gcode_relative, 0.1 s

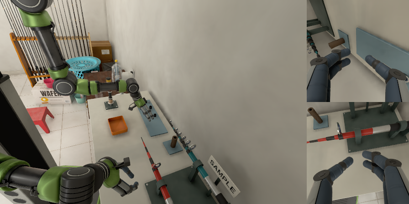R 483 -180 176, 61 16 -78, 29 -96 3, 19, tips 0 -18 145, 12 18 147, -12 18 147. L 547 258 76, 59 -52 -62, -17 67 -72, 31, tips 0 24 145, 12 -24 147, -12 -23 147. Base. Camera 512 -446 747, 5 79 -61, 100 0 9

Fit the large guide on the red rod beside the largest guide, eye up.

T1 G91 G1 X0.0 Y0.0 Z0.0 A0.0 B0.0 C0.0 S18.4
T2 G91 G1 X0.4 Y20.0 Z-0.2 A3.6 B0.4 C-1.0 S30.6
